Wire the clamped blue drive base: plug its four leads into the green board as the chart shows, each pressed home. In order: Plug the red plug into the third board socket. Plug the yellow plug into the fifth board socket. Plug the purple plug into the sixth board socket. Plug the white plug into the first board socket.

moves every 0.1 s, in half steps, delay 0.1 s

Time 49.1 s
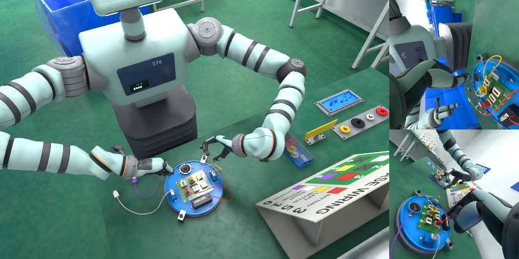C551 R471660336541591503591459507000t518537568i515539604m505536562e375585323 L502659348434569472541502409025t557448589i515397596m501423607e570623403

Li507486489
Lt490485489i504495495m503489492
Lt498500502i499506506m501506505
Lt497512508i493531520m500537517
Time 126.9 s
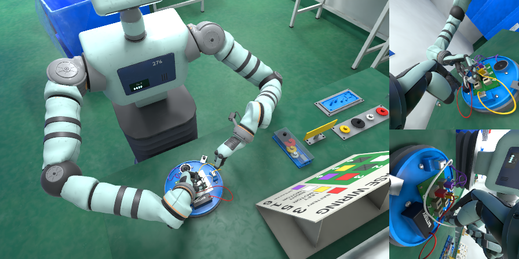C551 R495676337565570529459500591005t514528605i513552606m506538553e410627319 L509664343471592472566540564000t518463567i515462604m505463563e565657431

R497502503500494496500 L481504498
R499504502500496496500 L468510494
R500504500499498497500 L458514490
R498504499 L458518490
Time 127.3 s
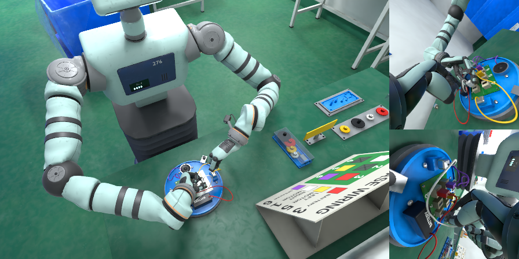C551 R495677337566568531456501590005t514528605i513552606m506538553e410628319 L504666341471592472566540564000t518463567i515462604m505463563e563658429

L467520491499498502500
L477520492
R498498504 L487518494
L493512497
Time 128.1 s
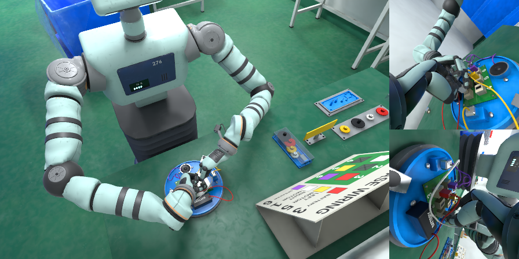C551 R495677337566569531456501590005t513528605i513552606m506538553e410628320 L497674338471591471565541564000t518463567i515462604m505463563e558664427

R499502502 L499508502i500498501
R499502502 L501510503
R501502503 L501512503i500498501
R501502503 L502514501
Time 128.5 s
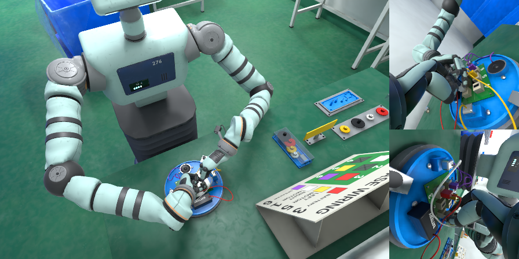C551 R495678337566569531456501590005t514528605i513551605m506538553e411629320 L497675339471591471565541564000t518463567i515459605m505463563e557665428

R501502503t500510497i502490497 L503516499
R503504503t500512496i502488496 L503518499
Rt500514496i502487496m500500499 L503518499501500498500i500502499
R501498503t500515495i502485495
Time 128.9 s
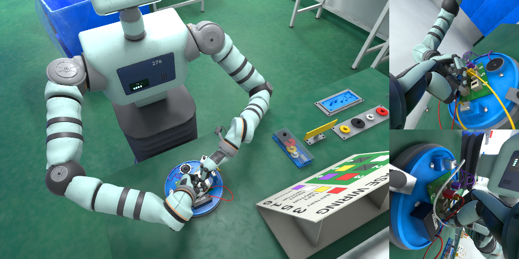C551 R496679337566569531456501590004t514527605i513551605m506538553e411629320 L498676339470591471565542564000t518463567i515458605m505463563e557665429

Rt500517494i503484494 Li499502499
Rt500518494i503483494 Li499501500
hold
Ri502483493
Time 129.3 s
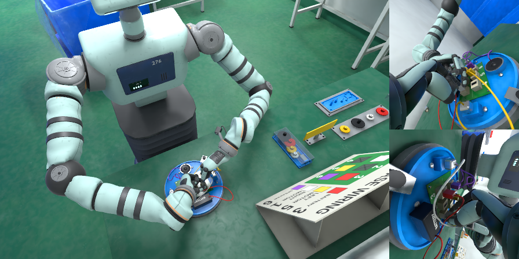C551 R496679337566569531456501590004t514527605i514550606m506538552e411630320 L498677339470591471565542564000t518463567i514458605m505463563e557665429

Rt500517494i502485494m500500501 Li500502499
Rt499509497i500493497m500500502 L501510498
Rt499498499i499503499m500500505 L501506498i500503499
R499498502t499494500i499507500m500499505 L501504498i500503499
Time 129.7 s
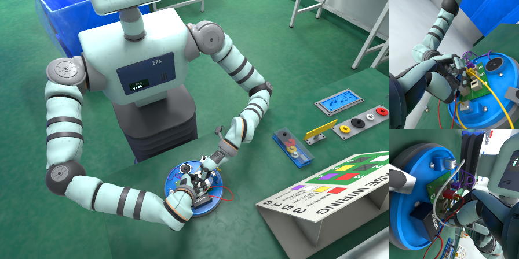C551 R496679337566569531456501590005t514527605i513551605m506538555e411630320 L498676339470591471565541564000t518463567i514459605m505463563e557665428

R497494501t499494500i500507500 L502502501
R494492499t499495500i500507500m500500502 L502502501
R488484497t499498500m500500502 L500500500
R479470493i500504500
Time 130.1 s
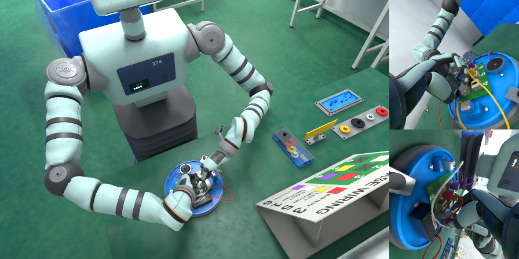C551 R494678336566569531456501590015t513521605i513558605m506537559e410629319 L498676339471591471565541564000t518463567i514460604m505463563e557665428

R468456488i499502500m500499504 L500496500i500500499
R457444483i499499500 L499488502
R445438477i500498500 L502474505
R431442473i500497500e442456491 L508458510i500499500
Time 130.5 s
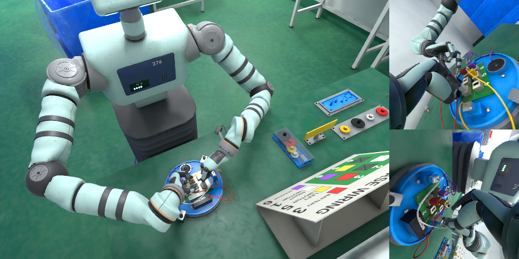C551 R487668333566569531456502590015t512521605i512560605m506536562e403624318 L498675339471591471565541564000t518463567i515462604m505463563e557665428

R417450469 L518446519
R406458466i500499500 L529440533e535466516
R406464466 L541440545i499496501
R417470471502498501500 L552442555
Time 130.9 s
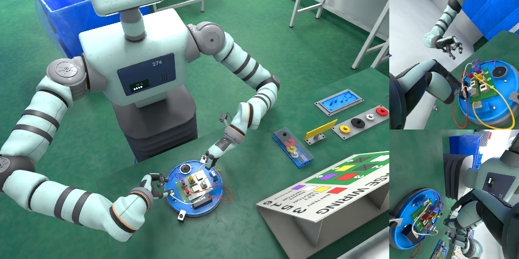C551 R466657324566568530457502590014t512521605i513558605m506536562e383613318 L505661346471591471565541564000t518463567i515462604m505463563e565657432

R434476476 L556448556
R457484484 L551454552i500499501
R475490493 L540462542
R488496497 L526474530
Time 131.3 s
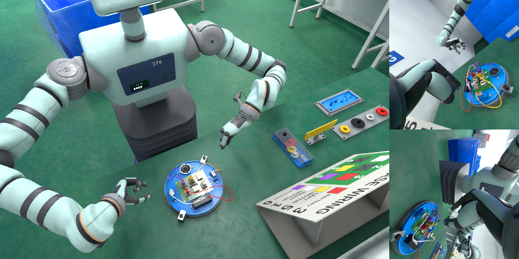C551 R455654321566568531456501590014t512521605i513558605m506536562e375610319 L516652357471591471565541564000t518463567i515461604m505463563e571650444

L515484516i500499500
L506492507
L501498503
Li500501500
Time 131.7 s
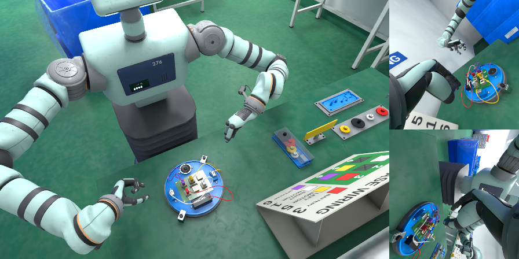C551 R455654320566568531456501590014t512521605i513558605m506536562e375610319 L518650358471591471565541564000t518463567i515460604m505463563e572649446

hold
Li500501500
Li500499500
hold
hold
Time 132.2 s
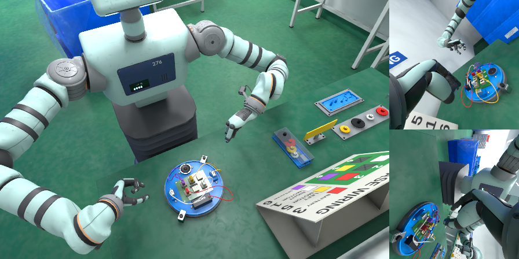C551 R455654320566568531456501590014t512521605i513558605m506536562e375610319 L518650358471591471565541564000t518463567i515461604m505463563e571649446

hold
Li500499501
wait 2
Li499499500
hold
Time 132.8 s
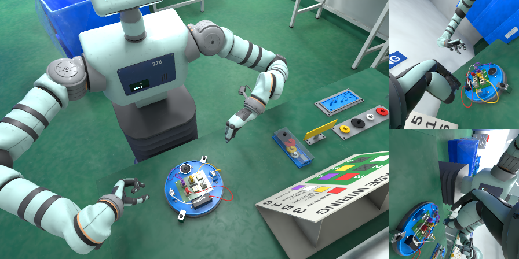C551 R455654320566568531456501590014t512521605i513558605m506536562e375610319 L518650358471591471565541564000t518463567i515461604m505463563e571649446

hold
Li500501500
hold
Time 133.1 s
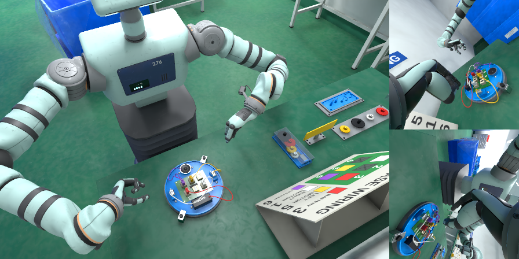C551 R455654320566568531456501590014t512521605i513558605m506536562e375610319 L518650358471591471565541564000t518463567i515460604m505463563e571649446

Li500501500
Li500499500
hold
hold
hold
Li500499501
done
